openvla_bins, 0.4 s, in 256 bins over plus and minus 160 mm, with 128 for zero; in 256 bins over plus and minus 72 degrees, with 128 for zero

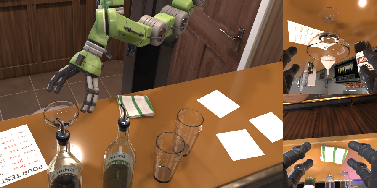R -87 -155 1284, 6 96 27, 93 -15 34, 66, tips 18 -41 147, 18 41 147, -18 41 147, -18 -41 147. L -213 13 985, -44 90 5, 82 43 -38, 118, tips 18 67 147, 18 -66 146, -18 -67 147, -18 68 147. Camera 1894, 11 -77 -63

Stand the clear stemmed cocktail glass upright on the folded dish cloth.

128 128 128 128 128 128 132 128 128 128 128 128 128 128 128 128 128 128 128 127 131 128 128 128 128 239 128 128 128 128 128 128 128 128 128 128 128 128
